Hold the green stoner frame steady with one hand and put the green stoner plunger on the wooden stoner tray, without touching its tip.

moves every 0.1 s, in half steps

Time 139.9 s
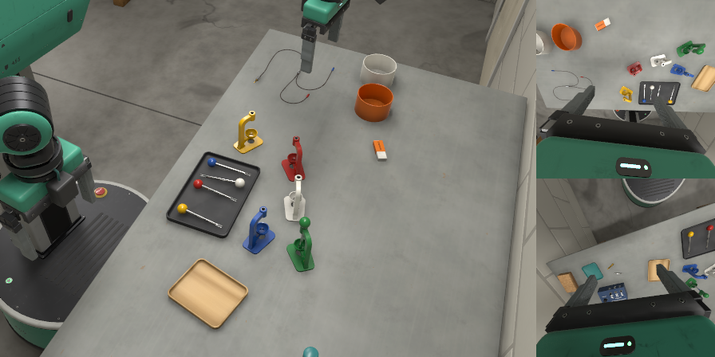C549 R432668369500600500550500587110e345625342 L534661473500600500451500413110e510622562

R499498502500500500460 L499498502500500500460
R503498504500502500460 L498500499499498502460
R510500507503508499460 L498500495499494502460
R526504512507516499460 L499504486497490505463
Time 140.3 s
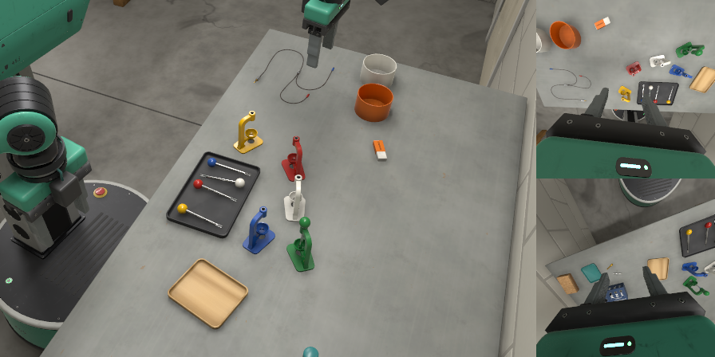C549 R434668370500600501554499584051e346625342 L534661472498600500454499411052e510622561

R539508516512524499461 L497506476497484510500
R550510520514530499500 L498510470498480512500
R554510522515532497500 L499510468496478512500
R554512522514532496500 L497510467496478512500
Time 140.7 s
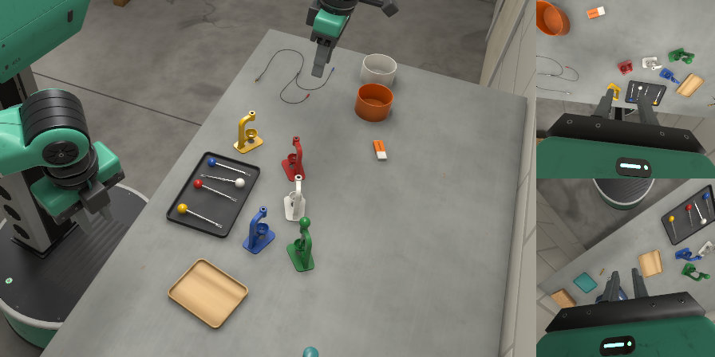C549 R445671374503599512571490570023e354626342 L534663465490599496468493405044e511624555

R554512522513534498500 L497510469495478513500
R556512523514534499500 L497512469495478513500
R557514524515534497500 L499514468495476513500
R558514522515534497500 L500514466496476512500
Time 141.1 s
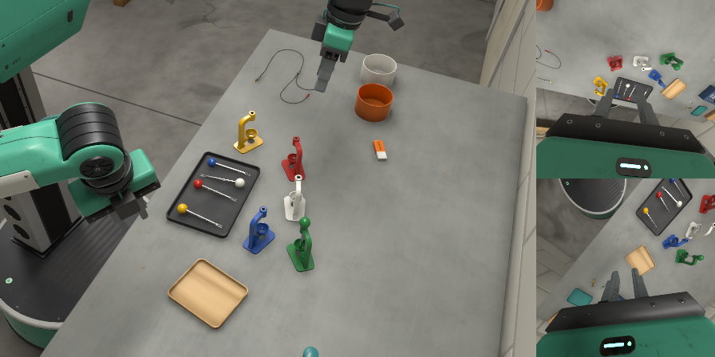C549 R458674378508597521586483548023e363628342 L534666457481598491486488402044e511627549

R557514522515532497500e542508507 L500514466496478512500
R555516521515532497500e537508507 L499514468495478513500
R555516521515534497500 L499514468495476513500
R555516521515534497500 L499514468496478512500
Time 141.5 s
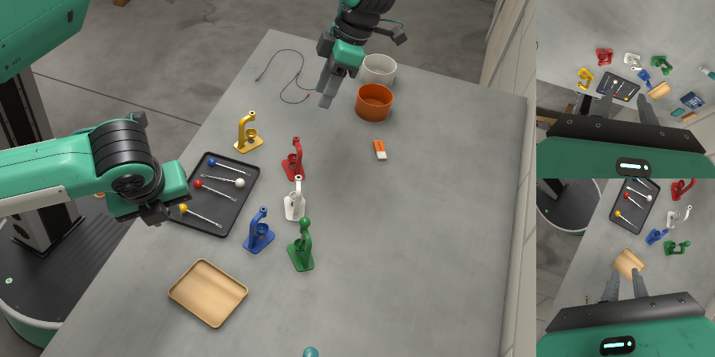C549 R470678382516594529595477523023e371630344 L535670450473595484505485401044e511630543

R555516521514534496500 L500516466496478512500
R555518521513532498500 L500518466495476513500
R556518519514532499500 L499518468495478513500
R553520520515534497500 L500518470496478512500
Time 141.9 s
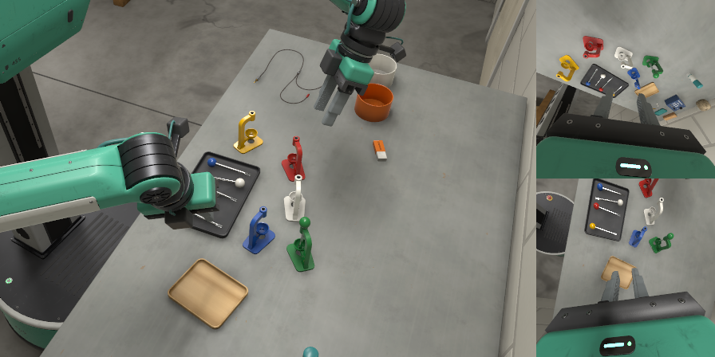C549 R483683386525591534597475496023e378634346 L535674442468592477523483404044e511634538

R551520519515534497500 L500518470496476512500
R550520518514534496500 L500518470495476513500
R550522518514534496500 L500520470495478513500
R549522515515534497500 L500520470495478513500
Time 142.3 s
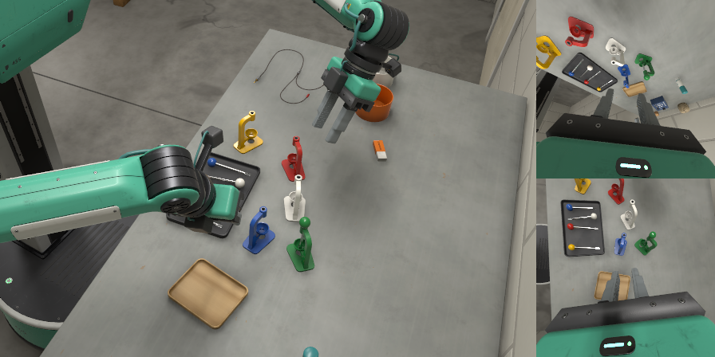C549 R494688389536586536592475468023e384638348 L536679435464587468541484410044e510638534

R547522514515532497500 L499520472496478512500
R544522515515532497500e526514512 L499522472496478512500
R543524514514534499500 L498520474496478512500
R541522513514534499500 L498522474495476513500
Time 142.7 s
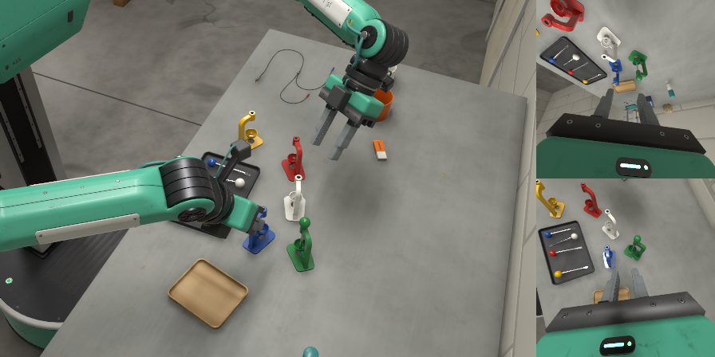C549 R504694392546581536580480444023e389641350 L536684428462583459557486419044e509642531

R539524512515534497500 L498522474495476513500
R537524511514532496500 L499522477496478512500
R535526512513532498500 L496524478496478512500
R533526511514534499500 L495524479495478513500
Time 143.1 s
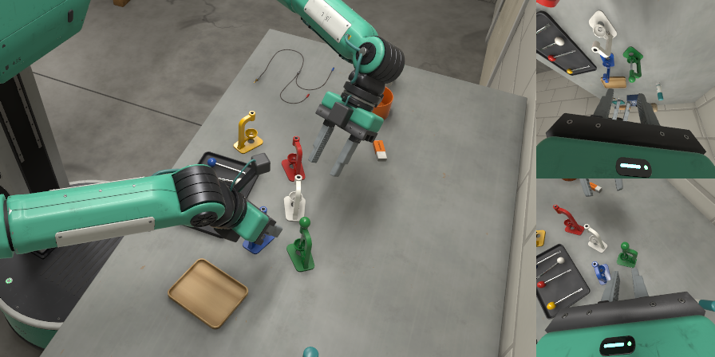C549 R513700394555577532564486424023e393645352 L536689423462578450571490430044e508647530

R531526510515534497500 L495526479495476513500
R526526507515534497500 L497526480496476512500
R524526506515532497500 L494526481496478512500
R520526504513532498500 L492522485496480512500
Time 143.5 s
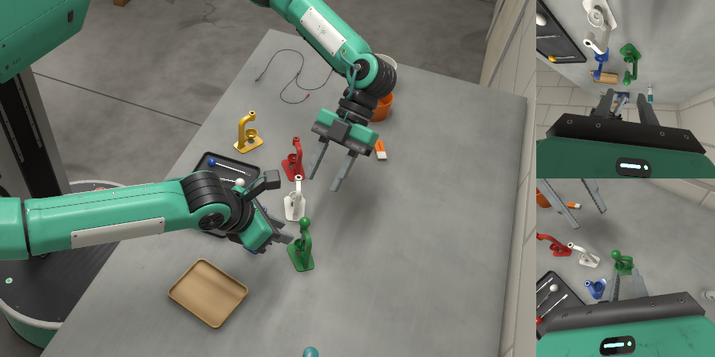C549 R519706395564572526542495410023e396649355 L535695418464573442582496444044e507653530

R516524504512528499500 L493520487496480512500
R512516504510522499500 L496516491495484509500
R505510503505514498500 L497510496497490505500
R502504501503508499500 L498504499
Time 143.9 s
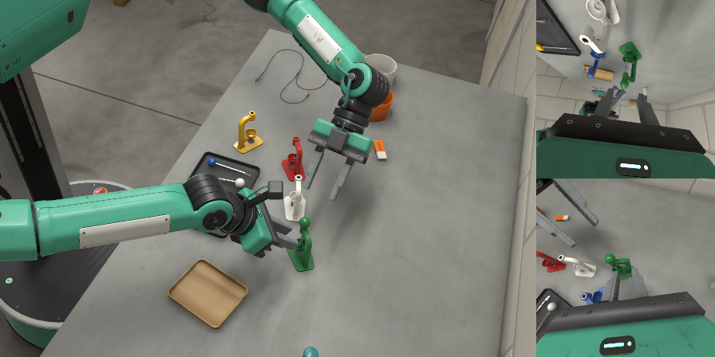C549 R522710396568571520529500404023e398652356 L535699416466569437588500452044e506657531

L497500501
R497498501
hold
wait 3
R496496503 L496494503
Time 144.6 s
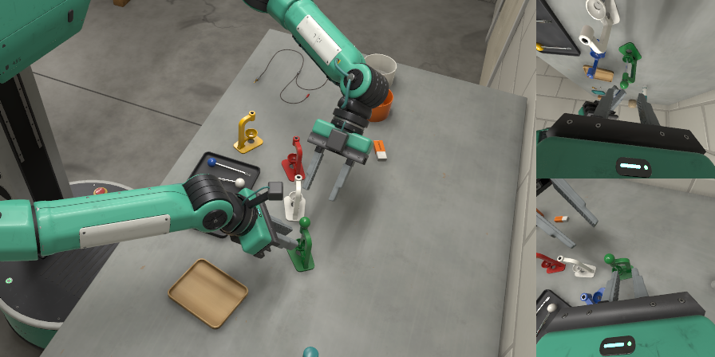C549 R521710396568571520528500404023e398652356 L535699416466569437588500452044e506657531

hold
R496496503
hold
hold
R502508501 L494506499
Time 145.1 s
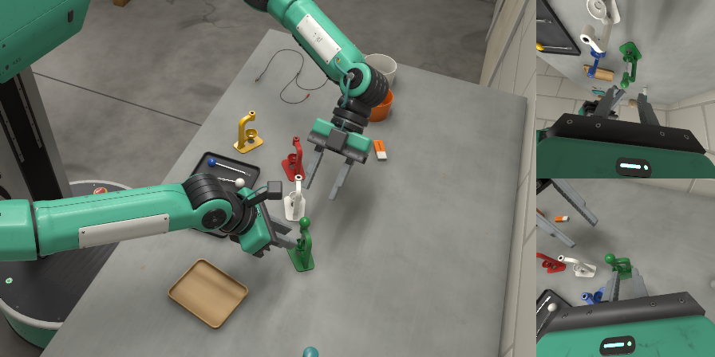C549 R521710396568571520528500404023e397652356 L535699416466569437588500452044e506657532

R504518500 L489516494
R512530502500502500500 L485524485500502500500
R522536505498504499500 L482530479500504500500
R527536508e536516526 L481532476
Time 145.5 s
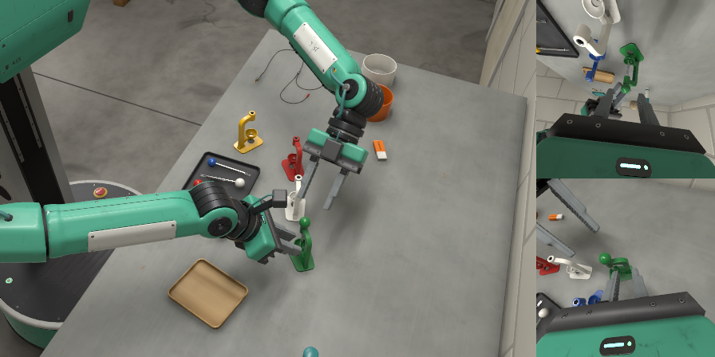C549 R524716396568571519527500404023e401655359 L532704413465569437587500451044e505659528

R527534508 L483530477
R525526509 L485524478
R518520510 L486518483
R511512506 L490512490
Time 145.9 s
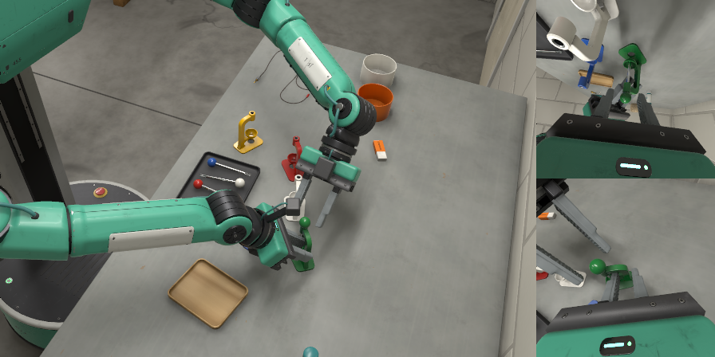C549 R530723397568571519527500404023e406658363 L529710408464569437587500450044e503662523

R507506504 L494506494
hold
hold
R496498503500500500477 L496498503500500500460
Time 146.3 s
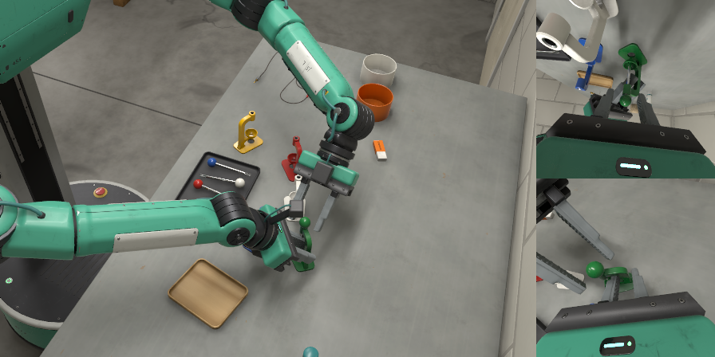C549 R531724397568571518527499404023e407659364 L529711407464569437587500451044e502663522

L496498503500500500460
L499498502500500500464
hold
hold
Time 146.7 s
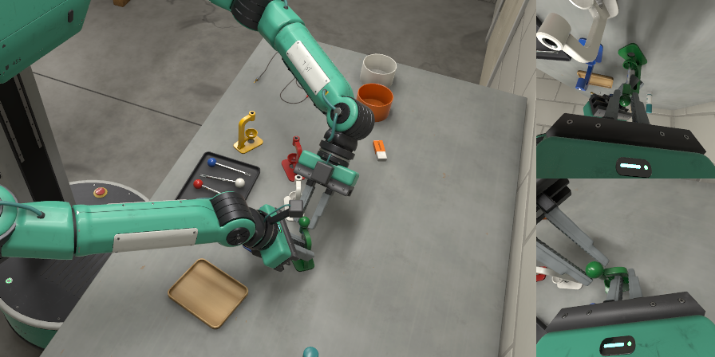C549 R531724398568571519527500404011e407659364 L529711407464569437587500450021e502663522

hold
L496494503
L496488503
L497478501
L499468502
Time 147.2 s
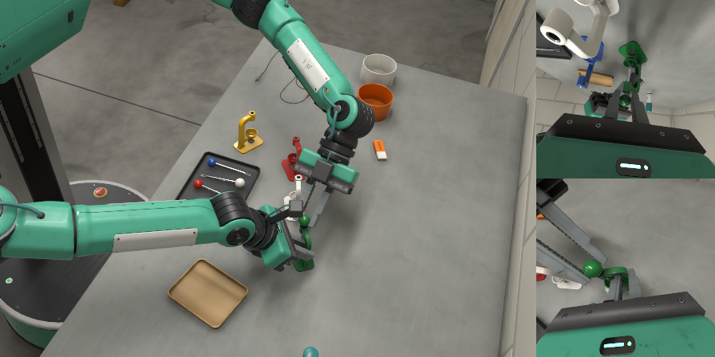C549 R531724398568571519527500404011e407659364 L529710407464569437587500451021e503662522

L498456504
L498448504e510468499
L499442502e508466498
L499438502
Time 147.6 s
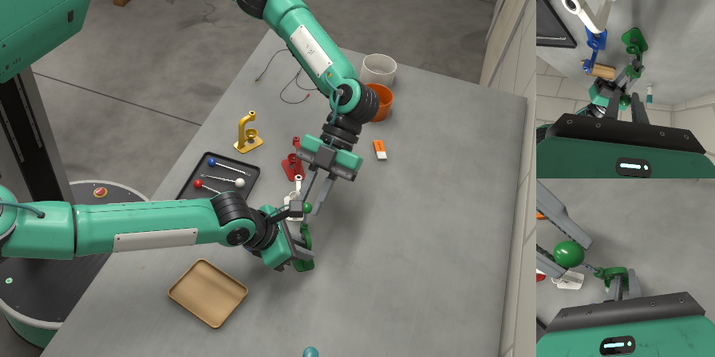C549 R531724397568571518526500404011e407659364 L529699407464569438587500450021e505656524

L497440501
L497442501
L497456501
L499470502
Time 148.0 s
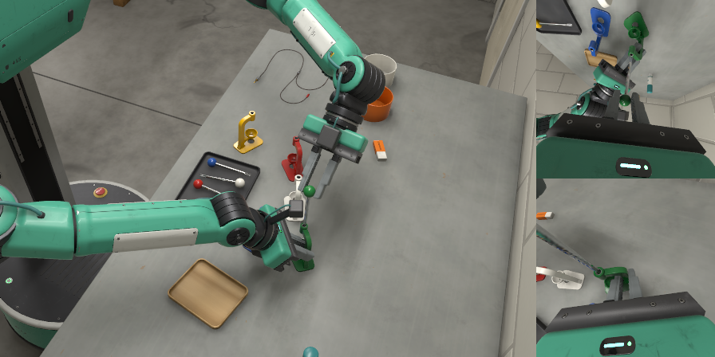C549 R531724397568571519527500404011e407659364 L529687407464569438587500451021e506650525

hold
hold
L496498503
hold
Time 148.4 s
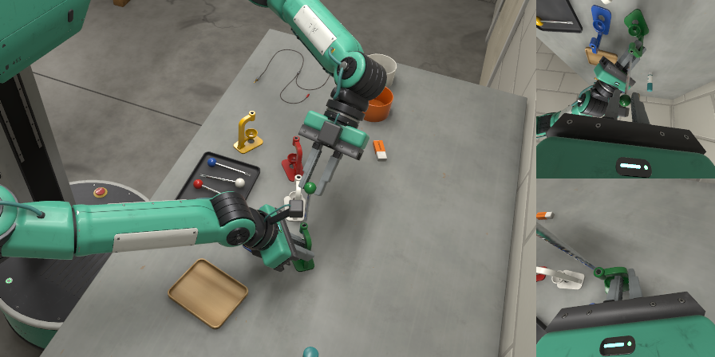C549 R531724397568571519527500404011e407659364 L529686407464569437587500450021e506650525

hold
L494496506500504496500
L490492515500508491500
L480488524500514484500
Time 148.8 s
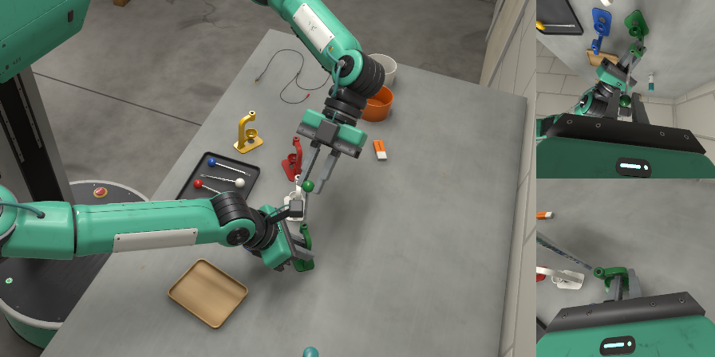C549 R531724397568571519527500404011e407659364 L528686408465571439585497448021e507649526

L472486530498520478500
L464484533500524475500
L460486533500526475500
L456490531501526473500
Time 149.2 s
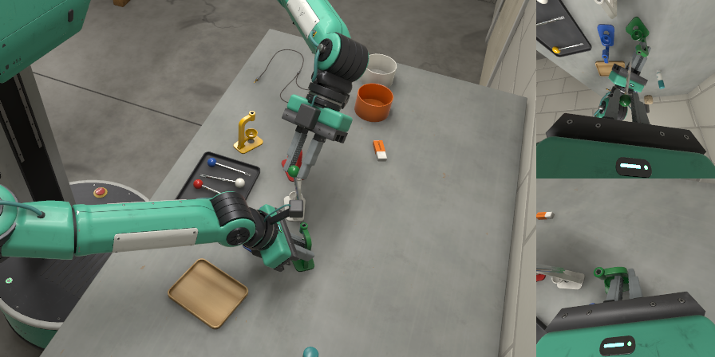C549 R531724397568571519527500404011e407659364 L521683415468576444574482435021e509646534

L455494528501526473500
L453494524498526474500
L451496523498526474500
L448498520499526472500
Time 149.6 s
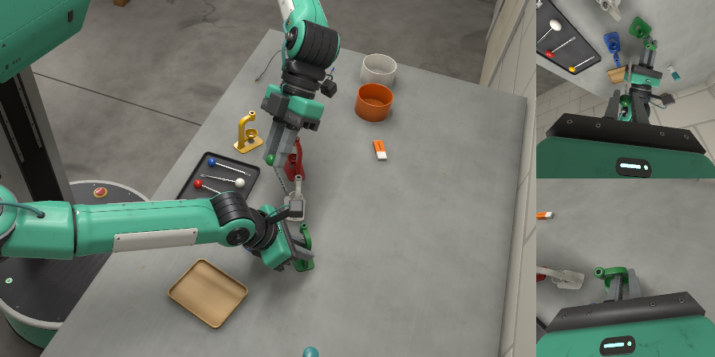C549 R531724397568571519527500404011e407659364 L511682420474582449555469422021e510643540

L448500517501526473500
L447504514501526473500
L448506513500526475500
L448508508500526475500
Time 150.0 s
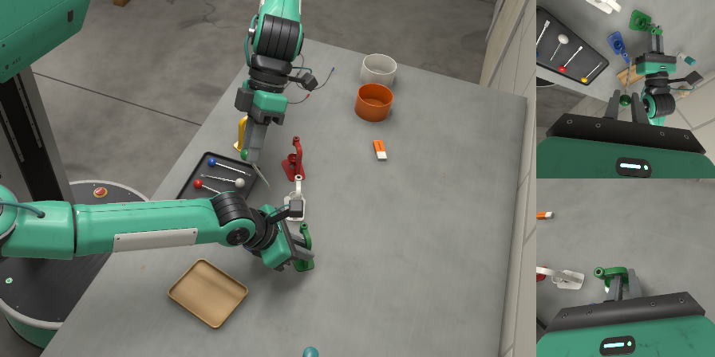C549 R531724397568571519527500404011e407659364 L500683423482587453531460414021e511641541

L447510505499526472500
L448512504499526472500
L450516500498526474500
L452518497500526475500
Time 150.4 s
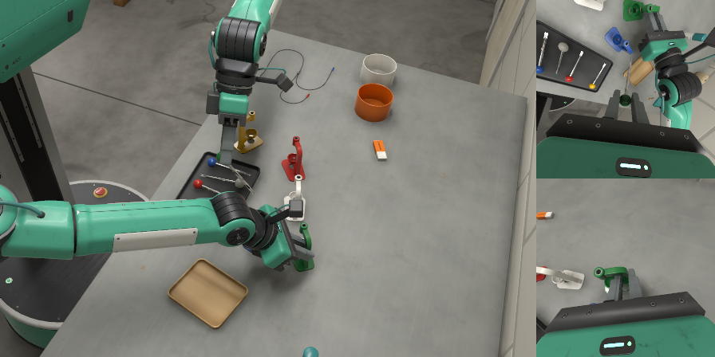C549 R531724398568571519527500404011e407659364 L490686423490589455508456411021e510639539

L454520493501524473500e497488471
L456520490499524472500
L458522489498526474500
L460526485498526474500
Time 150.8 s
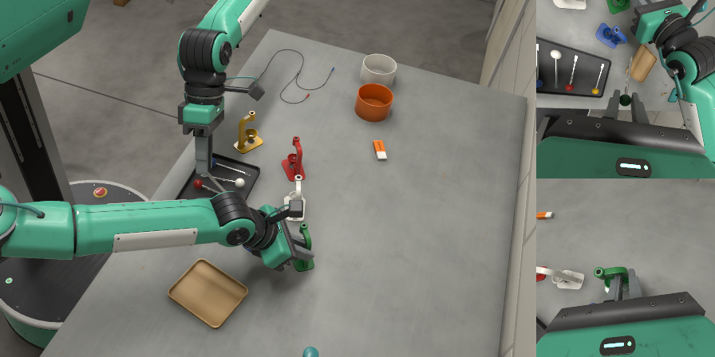C549 R531724397568571519527500404011e407659364 L480692421501590456479457412021e510637532

L465528481499526472500
L468530478499526472500
L470532475499524472500
L477534472500524475500
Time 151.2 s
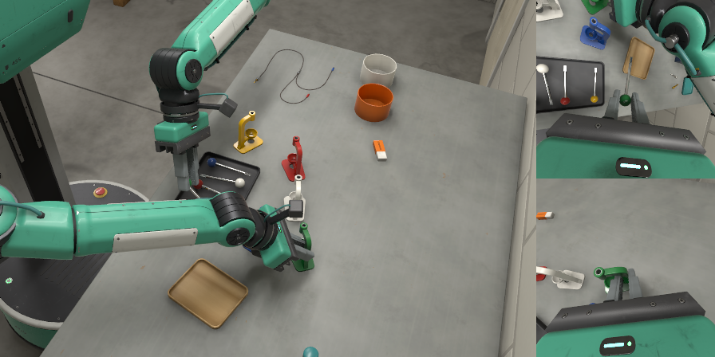C549 R531724397568571519527500404011e407659364 L473699416511588454454464419021e507637523

L481536467498526474500
L487538466499526472500
L493542462499526472500
L500542459498524474500
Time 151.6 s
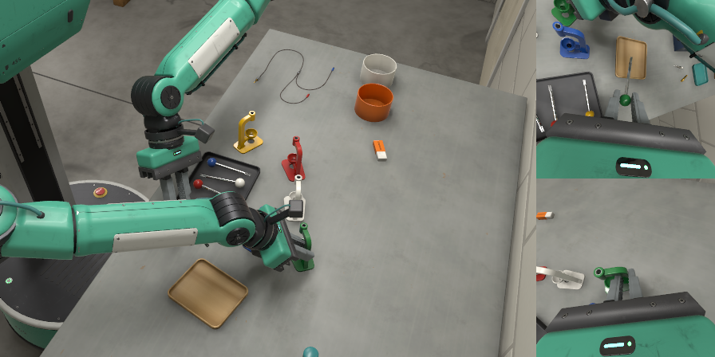C549 R531724397568571519527500404011e407659364 L470708408519585451433475430021e504639513

L504544454498524474500
L511546451499526472500
L516548450499526472500
L521544452499522477500
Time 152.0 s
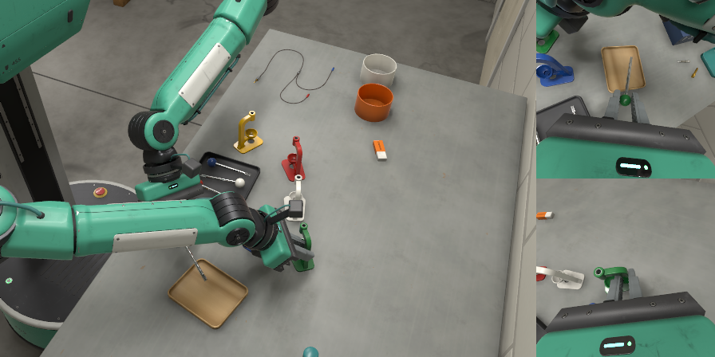C549 R531724397568571519527500404011e407659364 L473718397526581447417490445021e499643503

L523538458497518480500
L519526469499514486500
L511516483499508493500
L506506494499502497500
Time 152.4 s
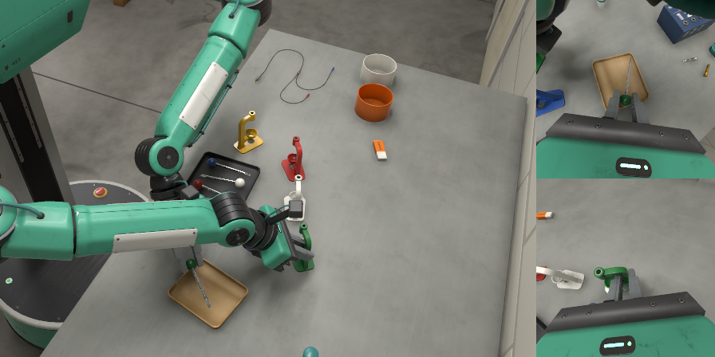C549 R531724397568571519527500404011e407659364 L477725389529577444411500454021e496645498

hold
hold
hold
L508498498498500499500
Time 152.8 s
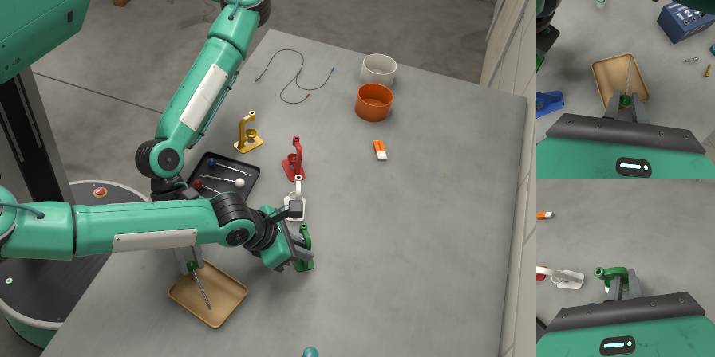C549 R531724397568571519527500404011e407659364 L477725389529577443411500454021e495646498

L515502494
L515512494
L509520496
L505520498
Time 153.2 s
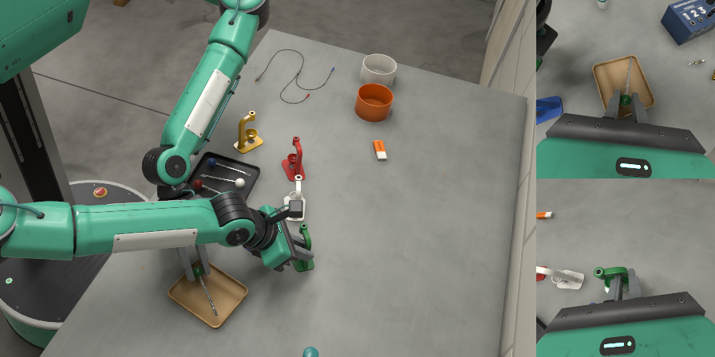C549 R531724397568571519527500404011e407659364 L480729387529577443411500454021e495648497

L502518501
L499512502
L498506504
L498500504501500498500
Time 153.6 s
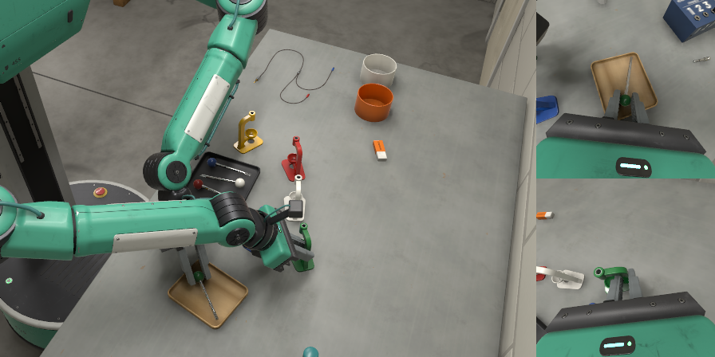C549 R531724397568571519527500404011e407659364 L480731387529577443411500454021e494650497

L501498503
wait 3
L498498504
hold
L500500504
hold
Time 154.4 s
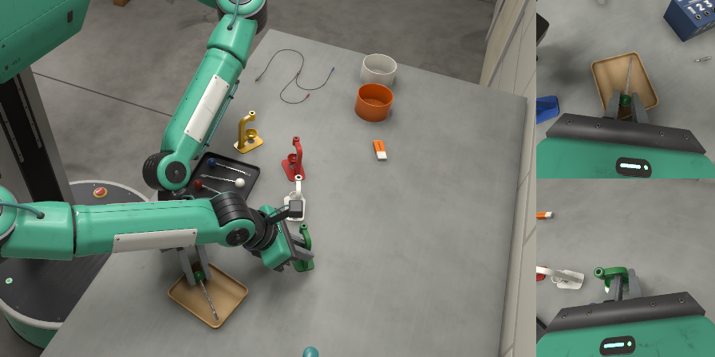C549 R531724397568571519527500404011e407659364 L480731387530577443411501454021e494650497

hold
hold
R500498504500500500512 L499496502500500500511
hold
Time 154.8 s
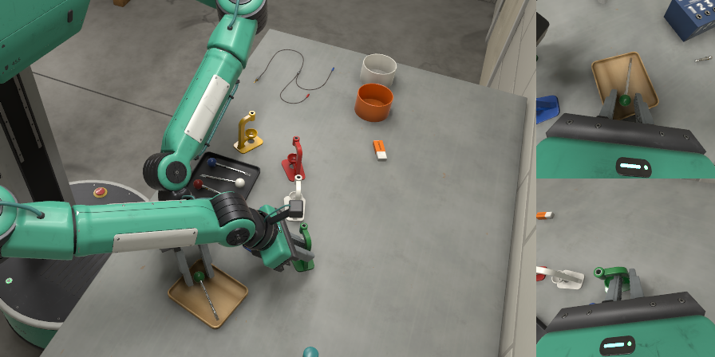C549 R531724397568571519527500404023e407659364 L481731387530577443411501454032e494650497

L498498504
hold
R495494502 L497496505
R491490500 L496490507
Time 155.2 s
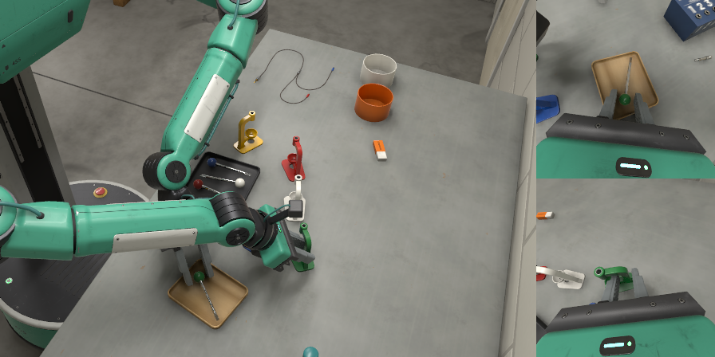C549 R531723397568571519527500404023e407659364 L480731387530577443411501454032e494650497

R483480498 L492480514
R475468496 L490468522
R469454495 L487458527
R466446495 L484450530
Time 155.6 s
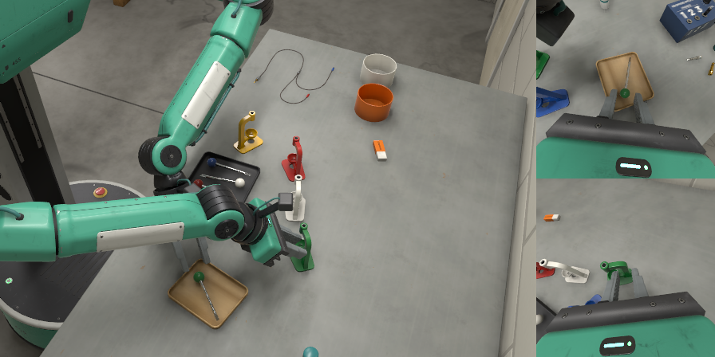C549 R525716396568571518527500404023e402656360 L478724392530577443411501454032e497646500

R468442496 L484446530
R472442496 L485446528
R479452498 L490454522
R487464500 L494466515
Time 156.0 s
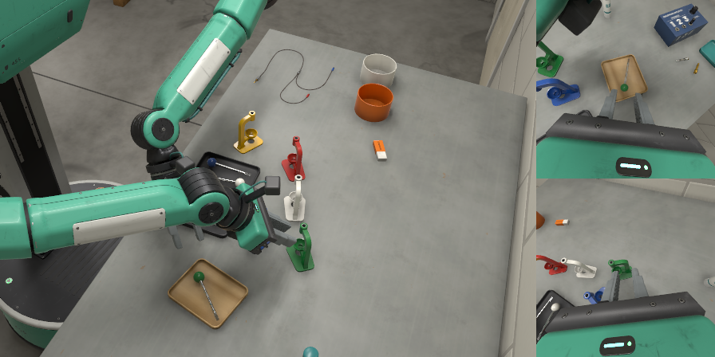C549 R520705394568571518526500404023e397650355 L475714397530577443411501454032e500638504

R495478502 L497482510
hold
L499496502
hold
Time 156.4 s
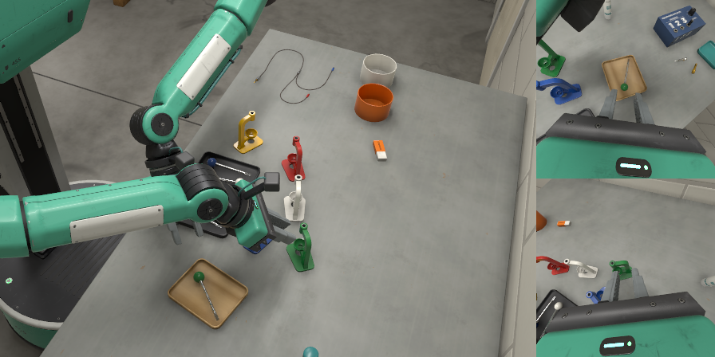C549 R520703394568571519527500404023e396649354 L475712397530577443411501454032e500637504

hold
hold
hold
R500498504
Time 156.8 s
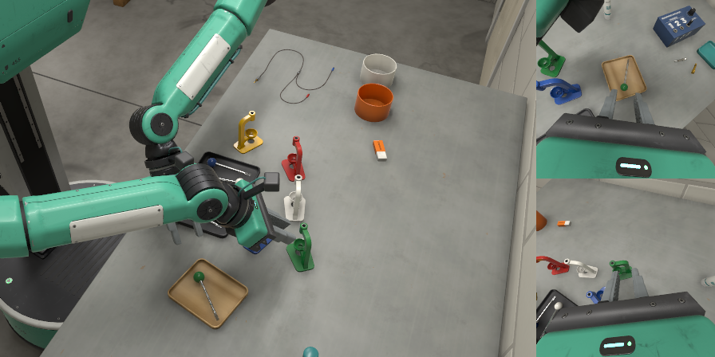C549 R520703394568571519527500404023e396649354 L475712397530577443411501454032e500637504

hold
hold
hold
hold
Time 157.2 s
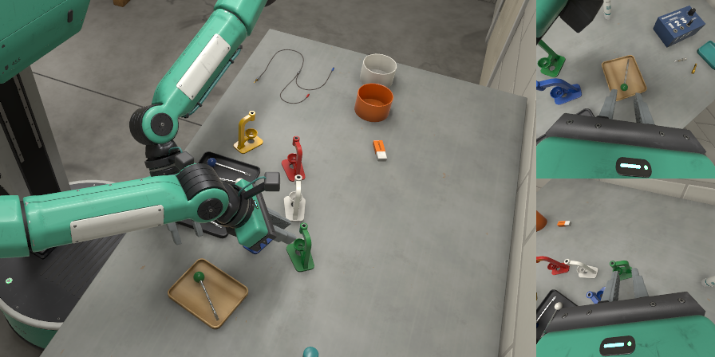C549 R520703394568571519527500404023e396649355 L475712397530577443411501454032e500637504

done
